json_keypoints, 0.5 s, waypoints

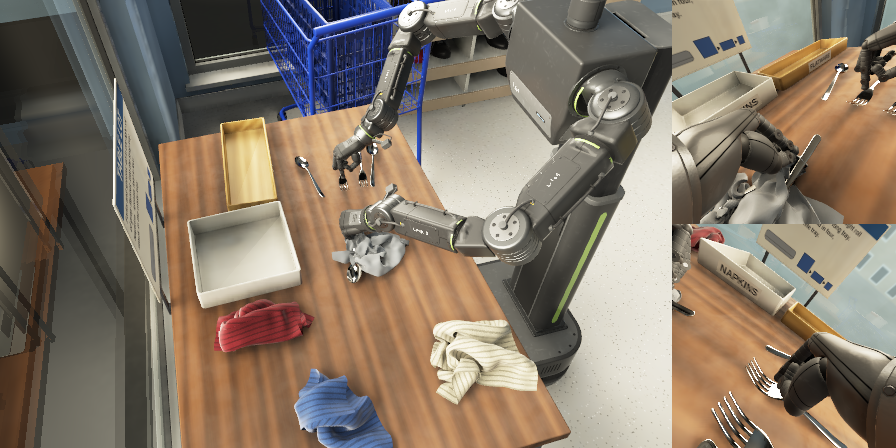R 515 -217 836, 15 14 -98, 99 0 15, 0, tips 18 37 67, 14 42 105, 5 36 62, -9 34 55, -19 32 51. L 539 -18 838, -16 -39 -91, -91 42 -1, 0, tips 14 -37 103, 22 -40 105, 4 -39 106, -11 -38 102, -23 -39 91. Base. Camera 789 919 1906, -14 -66 -74, -97 24 -3
{"right": {"points": [497.6, -234.4, 953.5, 505.2, -217.1, 834.6, 525.0, -217.1, 837.5], "thumb": [18.0, 37.4, 67.2], "index": [14.2, 41.6, 105.1], "middle": [5.2, 36.3, 62.4], "ring": [-8.8, 33.7, 55.5], "little": [-18.8, 32.2, 50.6]}, "left": {"points": [558.9, 28.3, 947.2, 530.0, -14.1, 838.3, 548.2, -22.5, 838.6], "thumb": [14.2, -36.7, 103.4], "index": [22.1, -39.7, 104.7], "middle": [4.0, -38.6, 105.6], "ring": [-10.7, -38.0, 102.2], "little": [-22.8, -39.0, 91.2]}, "base": [0.0, 0.0, 0.000]}

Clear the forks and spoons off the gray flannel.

{"right": {"points": [499.7, -161.5, 967.7, 506.0, -132.5, 851.0, 525.8, -132.4, 853.8], "thumb": [17.9, 37.9, 67.7], "index": [14.3, 39.8, 104.8], "middle": [5.1, 36.2, 62.9], "ring": [-8.8, 33.7, 55.4], "little": [-18.8, 32.2, 50.5]}, "left": {"points": [558.8, 28.6, 947.1, 530.0, -13.9, 838.1, 548.1, -22.2, 838.4], "thumb": [15.0, -50.9, 97.1], "index": [15.9, -29.6, 100.5], "middle": [3.6, -32.3, 101.9], "ring": [-10.6, -38.7, 102.1], "little": [-22.6, -38.9, 91.3]}}
